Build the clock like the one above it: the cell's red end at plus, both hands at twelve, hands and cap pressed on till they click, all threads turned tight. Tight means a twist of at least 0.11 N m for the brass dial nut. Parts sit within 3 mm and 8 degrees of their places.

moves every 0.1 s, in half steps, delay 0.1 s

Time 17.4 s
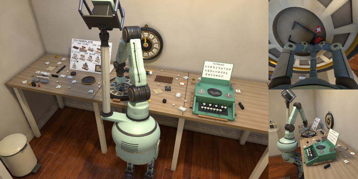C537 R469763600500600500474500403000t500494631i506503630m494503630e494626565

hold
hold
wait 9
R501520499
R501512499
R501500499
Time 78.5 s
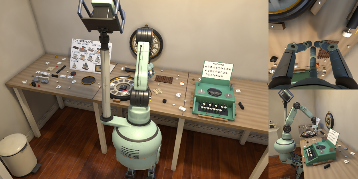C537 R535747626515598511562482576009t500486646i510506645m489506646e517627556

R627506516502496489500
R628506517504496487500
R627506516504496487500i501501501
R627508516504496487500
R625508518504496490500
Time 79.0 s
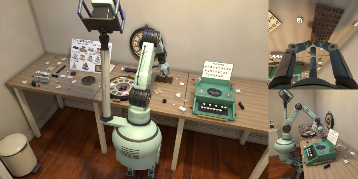C537 R566748630522596514558475578009t500487647i511506646m489506646e526632560

R628508517504496490500
R627508516504496487500
R625506515504496487500
R626506510504496487500
R625508503504496487500
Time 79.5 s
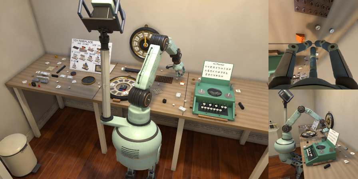C537 R604750635531593518551467579010t500487647i511507647m489506646e543644566

R623508496504496487500
R620508494502496489500
R614506507502496489500
R600506524502498491500
R571504533503498494500
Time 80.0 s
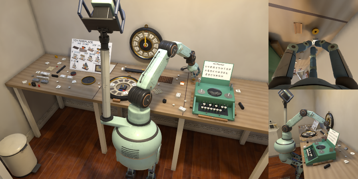C537 R633751635539590521545462580010t500487647i511507647m489506646e555654567

R544504529503498494500
R520502516
R506500505
hold
hold
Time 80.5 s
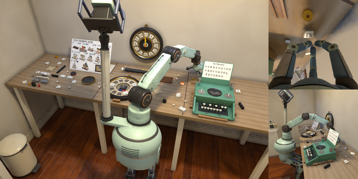C537 R645752641541588523543459580010t500487647i511507647m489506646e561664570

hold
R507512504
R513526509
R519538512
R517538511
R513532507
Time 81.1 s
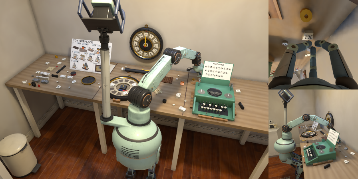C537 R647758643541588522543459580010t500487647i511507647m489506646e564672572

R507524504500500500500
R504514501
R500510500t500499500
Rt500497501
Rt500495502
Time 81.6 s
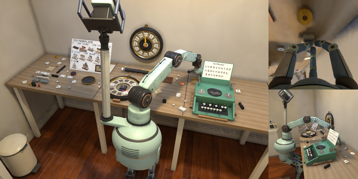C537 R649762643541588523543459580007t500491645i511507647m489506646e565676573

R496504507
R488504516t500493503
R480504528
R473506535t500493503
R467506535t500493503
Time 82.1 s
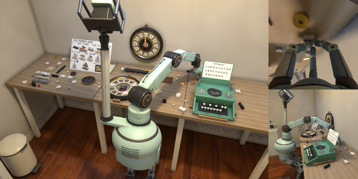C537 R647762647541588523543459580008t500489645i511507647m489506646e564677574

R464506530t500492503
R459506524
R455508519t500492503
R454508515t500492504
R455508510t500491504
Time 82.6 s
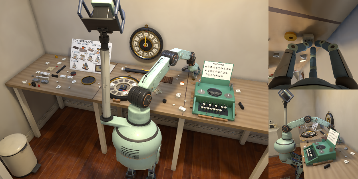C537 R637762654542588523543459580009t500489645i511507647m489506646e559675577

R452508505
R452508496
R452508491t500490504
R453508486
R458508480t500490504
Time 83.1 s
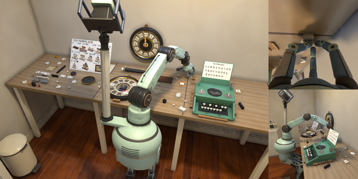C537 R624762654542588523543459580009t500489646i511507647m489506646e552665577

R464508480t500489504
R474502484t500489505
R484496491t500489505
R493490496
R499490499
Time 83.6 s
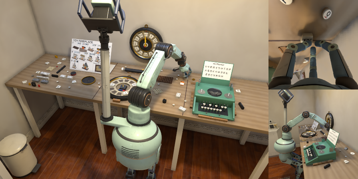C537 R618761650542588523543459580011t500485648i511507647m489506646e549659576

R500494500
R500496500
Rt500499500
Rt500506497
Rt500509496
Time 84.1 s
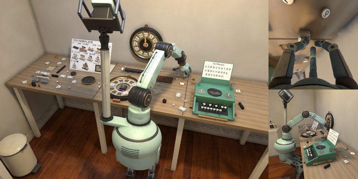C537 R617759650541588522543459581016t500478650i511507647m489506646e548659575

R500492500
R500482500
R499474499497496503500
R497470497493490505500t500494500i505503500m495504500
R497476494486482506500t500482500i516509500m484510500
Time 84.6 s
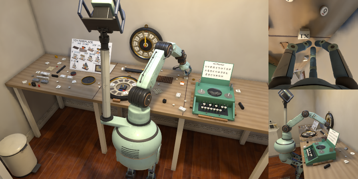C537 R617755650540589522542461582010t500486647i511507647m489506646e548656574

R494488492482474511500t500478500i519511500m481512500
R491496492479466514500m484509500
R493500490479464514500
R494500492481464515500t500498500
R493500493481462515500
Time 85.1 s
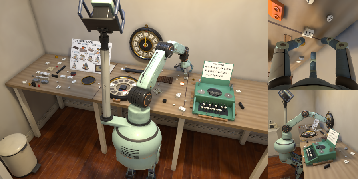C537 R615753647525596515520480596054t500464647i530517647m470518646e551659574

R493500496482462516500
R494500500484462518500
R496500504485462519500
R496502504488462519500
R497504503491466516500
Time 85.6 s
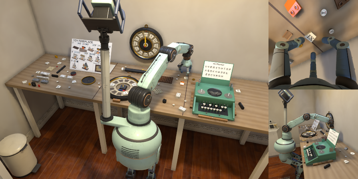C537 R613752647507600507490494599055t500464647i531518647m469518646e556669577

R497504503492470514500
R499506501496480510500
R500510500499490504500
R500508500
R499506501
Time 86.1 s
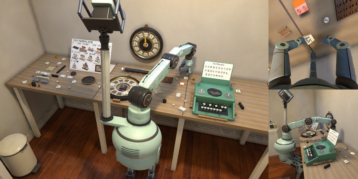C537 R612754647495600501468497595055t500464647i531518647m469518646e561683579

R500504500
hold
hold
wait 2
R501508499t500503499i497498499m503498499
R507516495499502501500t500506498i492496498m507496498
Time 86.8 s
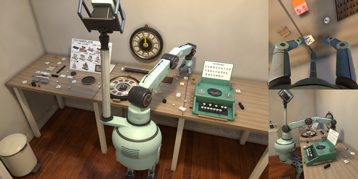C537 R612755647495600501468497595055t500464647i531518647m469518646e561683579

R510526493t500502500i497499500m502499500
R511536491500504500500t500505499i495497499m505497499
R508534491t500498501i503502501m498501501
R504528496t500499501i501500501
R499520499t500502500i497498500m502499500
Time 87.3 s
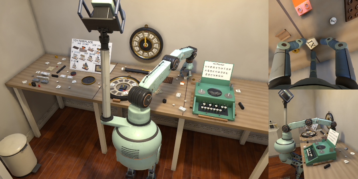C537 R614762645495600501470498595046t500469646i526515646m473515646e563687579

R493514502t500499500i501500500m499501500
R492506503t500504499i496497499m504498499
R490502502t500500501i502501501m500500501
R492500503
R494498503i502501501
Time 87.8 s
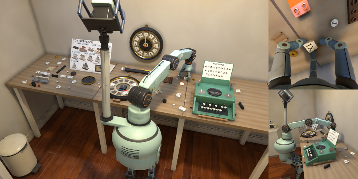C537 R612765646495600501470498595043t500470646i525514646m474515646e562685579

hold
hold
Rt500507500i494497500m505497500
Rt500513500i489494500m511494500
Rt500514500i489494500m511494500
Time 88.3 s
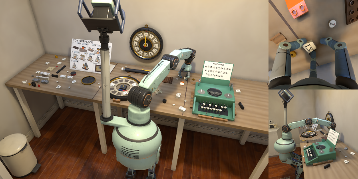C537 R612765646495600501470498595037t500474648i523513647m476515647e561685579

Rt500502499i498499499m502498499
Rt500504496i498499497m505493496
Rt500504496i498499497m506491495
Rt500510497i494497498m509490496
Ri495497499
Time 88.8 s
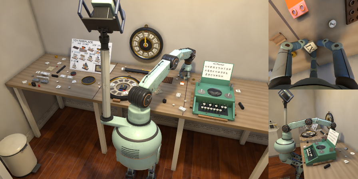C537 R612765646495600501470498595030t500475647i516509644m478515647e561685579

hold
hold
hold
R500488500
R499474499
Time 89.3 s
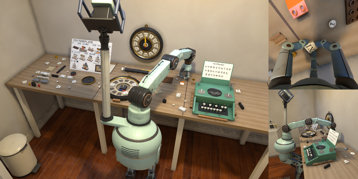C537 R612764646495600501470498595028t500476648i513507644m478516647e561684579

R497456497i499500500m508489496
R490446493500496500500
R467450489500488500500
R438464484500476500500
R409482490499464499500i500501500m507488496
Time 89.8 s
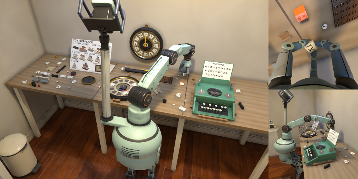C537 R607753644495600501464497593028t500476648i512508644m478516647e558674577

R384492496500454497500
R374498498501450499500
R372500494500448500500i500499499m508489496
R372502491499448499500
R371500490499448499500
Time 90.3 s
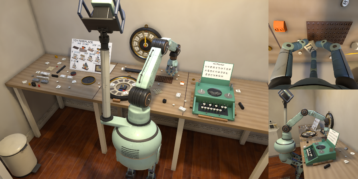C537 R572752642497600500424498565028t500476648i512508644m478515647e537649574

R374500490499450499500
R372500488499450501500
R372500488499450501500
R371500487499450501500
R373500487499450499500
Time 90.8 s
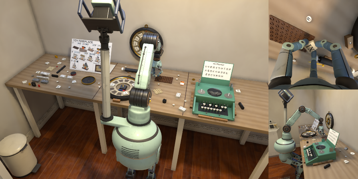C537 R537752638498600498403499523028t500476648i513507643m478515647e522639570

R371500487497448500500
R374498490499450501500
R372500488499450501500
R371500487499450501500
R372500488499450501500
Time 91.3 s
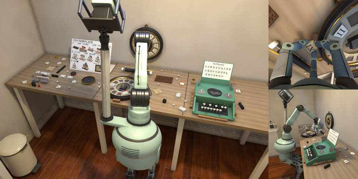C537 R502752634500600496403499475028t500476648i513507643m478515647e508635568

R372500488499450501500
R375500488497450503500
R388504489497454503500
R408510491499464501500
R440520494499476501500
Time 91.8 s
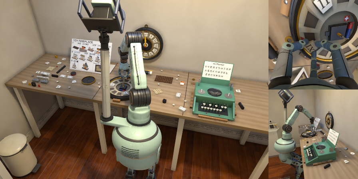C537 R471753631502600495422498437028t500476648i513507643m478515647e495637569

R470524497499488501500
R489520500
R497514500
R501508499501500501500
hold
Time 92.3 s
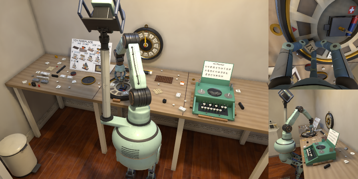C537 R467757631501600495426497433028t500476648i513507643m478515647e492640572

R501500501
hold
hold
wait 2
R500502500507498501500t500508497m507489496
R501504501514498502500t500507497i501501501m507490497
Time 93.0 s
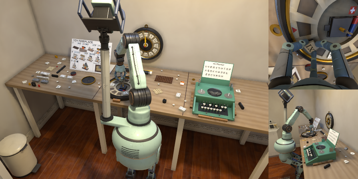C537 R468757631501600495426497433028t500476648i513507643m478515647e493639572

R503504500516498504500i502501501
R501504499513498504500m506491497
R501508499509498502500
R500508500t500506498
R501504499
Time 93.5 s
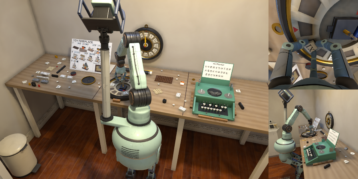C537 R468759631498600506428503431029t500476647i514508644m477516648e494637569

R501502496
R501502496499500499500
R501502496496500499500t500505499m505494498
R500502497t500502499m502498499
R500502497499500499500t500499500i501501500m500501500
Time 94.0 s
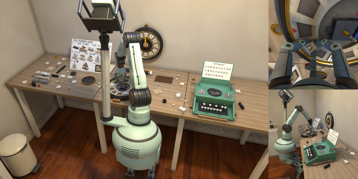C537 R468759630498600506428503431030t500475648i514508644m477515648e494637569

Rt500497500i503502500m498502500
R500502500t500495500i505503500m496503500
Rt500493499i509505501m494503499
Ri509505502m493502499
Rt500496499i508504502
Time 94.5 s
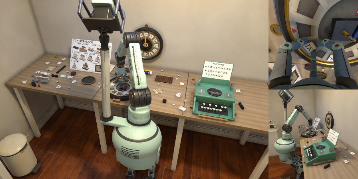C537 R468759630499600505428503431041t500469647i520512645m473517647e494637569

R500498500t500500499m498499500
R500492500t500502500m502498500
R500484500t500497500i506503500m499500500
R500474500m499501500
R500468500
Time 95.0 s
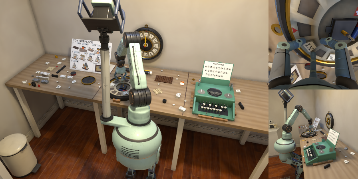C537 R468758630499600505428503431048t500468647i527515646m470517646e494636568

R500474500
R500482500
hold
hold
hold
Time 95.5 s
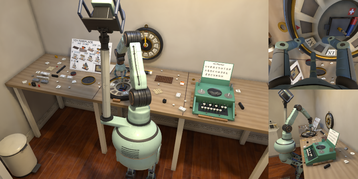C537 R468752630499600505428503431056t500464647i531518646m469518646e495634565

R500482500497500500500
R500466500493500499500
R500460500493500499500
R500462500494500497500
R500476500
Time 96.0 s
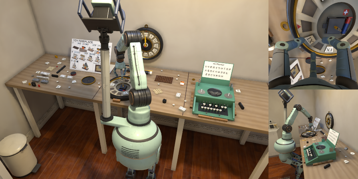C537 R468745630500600501428500431056t500464647i531518646m469518646e495632563

R500492500
R500500500499500501500
hold
hold
B499500500
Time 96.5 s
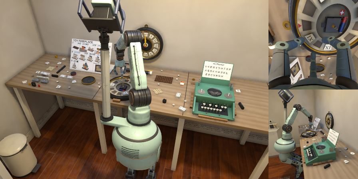C537 R468743630500600500428500431056t500464647i531518646m469518646e495632563

B491500500
R500500500 B476500500
B461500500
B451500500
B448500500
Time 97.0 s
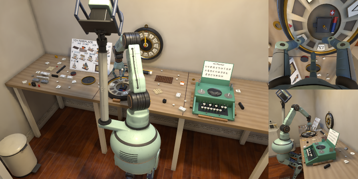C537 R465743619500600500428499431056t500464647i531518646m469518646e493632555

B452500500
B464500500
B480500500
hold
B502498500
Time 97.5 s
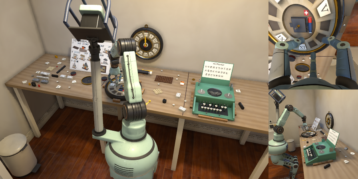C537 R459743599500600500428500431056t500464647i531518646m469518646e487632533

B502495500
B501491500
B500489501
B499486501
B499484500
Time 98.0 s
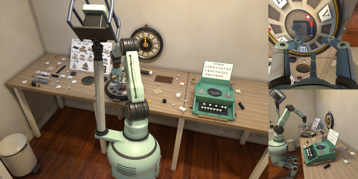C537 R464743600500600500428500431056t500464647i531518646m469518646e492632533

B499481500
B500479500
B500477500
B500474500
B500472500
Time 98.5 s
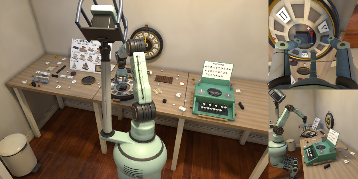C537 R475743596500600500428500431056t500464647i531518646m469518646e503632529

B500470500
B500469500
B500467500
B500466500
B500464500
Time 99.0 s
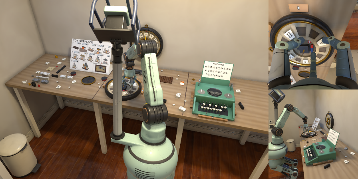C537 R490743592500600500428500431056t500464647i531518646m469518646e516632525

B500463500
B500462500
B500461500
B500460501
B500460501
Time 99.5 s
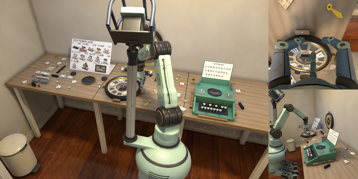C537 R512743585500600500428500431056t500464647i531518646m469518646e540632519

B500460500
B500459500
B500460500
B500461500
B500462500
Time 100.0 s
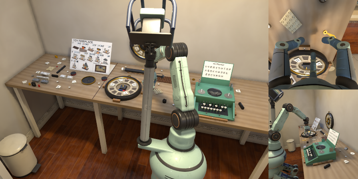C537 R533743579500600500428500431056t500464647i531518646m469518646e560632513

B500462500
B500463500
B500463500
B500465500
B500467500
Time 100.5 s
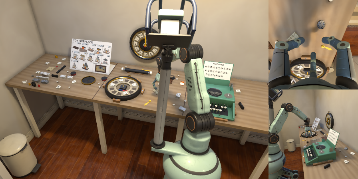C537 R552743574500600500428500431056t500464647i531518646m469518646e579632507

B500469501
B500471501
B500473500
B500475500
B500477500
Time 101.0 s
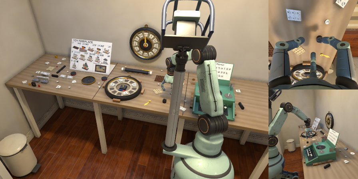C537 R565743570500600500428500431056t500464647i531518646m469518646e592632503

B500479500
B500482500
B500485500
B500487500
B499490500
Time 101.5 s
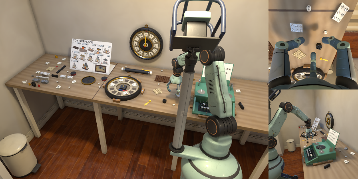C537 R575743567500600500428500431056t500464647i531518646m469518646e602632500

B499492500
B500495500
hold
B508500500
B520500500
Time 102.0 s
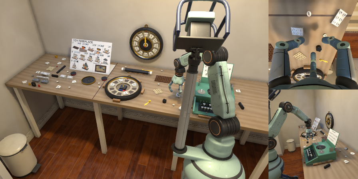C537 R578743566500600500428500431056t500464647i531518646m469518646e606632500

B528500500
B525500500
B513500500
hold
hold
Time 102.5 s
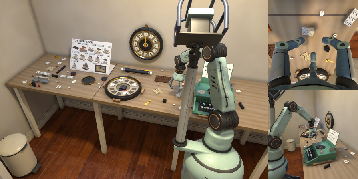C537 R581743577500600499428499431056t500464647i531518646m469518646e608632510

hold
hold
hold
hold
R515494492500506500500
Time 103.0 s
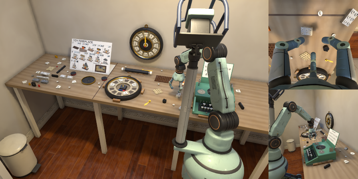C537 R581743576500600500428500431056t500464647i531518646m469518646e608632509

R535484483500514500500
R560472468500522500500
R582462456500532500500
R598458449499538501500
R605460448499540501500
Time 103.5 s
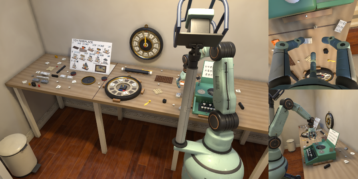C537 R595736568499600500416500446056t500464647i531518646m469518646e615626501

R611468447499542501500
R611478447500544500500
R613488452499546499500
R617492453497546500500
R621494457497548500500
